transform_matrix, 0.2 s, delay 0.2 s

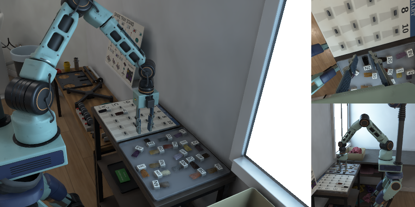R 470 55 58, -1 1 -100, 100 -3 -1, 42. Base. Camera -31 -864 760, 45 75 -48, 87 -49 5
matrix: 0.031 1.000 -0.006 0.470 0.999 -0.031 0.011 0.055 0.011 -0.006 -1.000 0.058; gripper: 0.042
base: 0.000 0.000 0.000

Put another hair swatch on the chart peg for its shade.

matrix: 0.031 1.000 -0.007 0.468 1.000 -0.031 0.005 -0.008 0.005 -0.008 -1.000 0.050
